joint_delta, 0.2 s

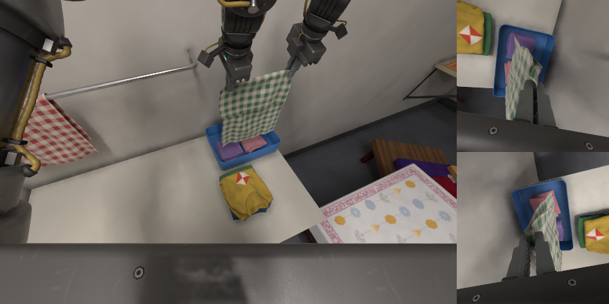R joints 123 20 -126 80 -59 25 40, 660 -206 443, 24 10 -96, -89 -37 -26, 9. L joints 125 -9 -117 78 -71 26 107, 577 -4 443, 24 10 -97, 89 37 26, 3. Torso joints 854. Base. Head 0 56. Camera 122 0 758, 56 0 -83, 0 -100 0

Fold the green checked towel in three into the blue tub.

R500500500500500500500496 L500500500500500500500502 B500500500
